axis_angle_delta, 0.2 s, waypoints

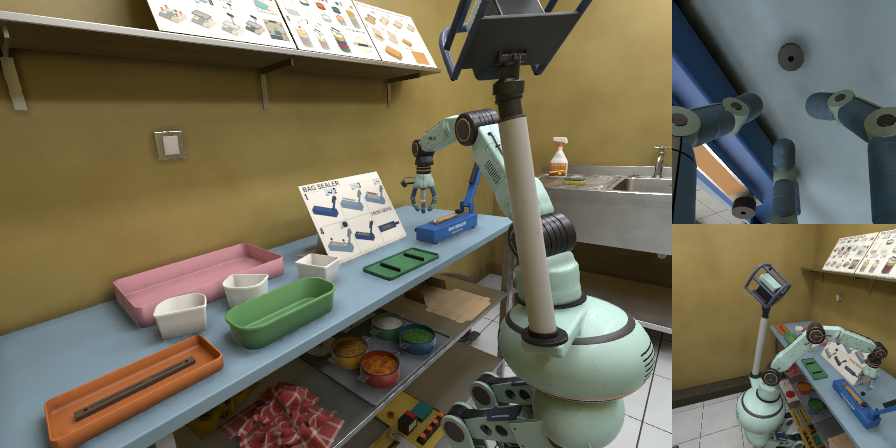R 484 -255 101, 0 0 -100, 52 -85 0, 37, tips 0 -26 147, 23 13 146, -23 13 147. Base. Camera -315 979 435, 71 -65 -25, -69 -73 -7

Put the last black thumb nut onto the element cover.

position: 1.3 1.2 -2.1; rotation: 0.00 0.00 1.00 20.3; gripper: 3.7; thumb: 0.0 0.0 0.0; index: 0.0 -0.1 0.0; middle: 0.0 0.0 0.0
base: 0.0 0.0 0.0
